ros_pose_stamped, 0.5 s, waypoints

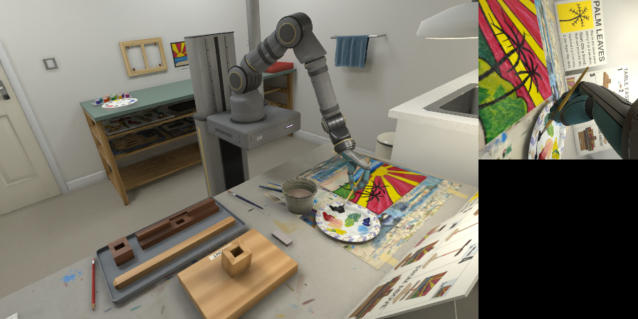R 510 54 59, 12 -45 -88, 96 27 0, 0, tips 13 35 105, 17 45 105, 3 46 106. Base. Camera 895 -626 551, -74 50 -45, 59 80 -10
pose: {position: {x: 0.5102, y: 0.0545, z: 0.0592}, orientation: {x: 0.587, y: 0.772, z: -0.148, w: 0.191}}
gripper: {position: 0.0000}
thumb: {thumb_x: 0.0133, thumb_y: 0.0350, thumb_z: 0.1047}
index: {index_x: 0.0172, index_y: 0.0445, index_z: 0.1046}
middle: {middle_x: 0.0033, middle_y: 0.0461, middle_z: 0.1058}
base: {forward: 0.0000, left: 0.0000, turn_left: 0.000}

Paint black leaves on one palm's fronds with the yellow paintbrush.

pose: {position: {x: 0.5114, y: 0.0819, z: 0.0814}, orientation: {x: 0.587, y: 0.772, z: -0.148, w: 0.191}}
thumb: {thumb_x: 0.0118, thumb_y: 0.0404, thumb_z: 0.1028}
index: {index_x: 0.0170, index_y: 0.0422, index_z: 0.1038}
middle: {middle_x: 0.0040, middle_y: 0.0415, middle_z: 0.1032}
base: {forward: 0.0001, left: -0.0002, turn_left: -0.001}
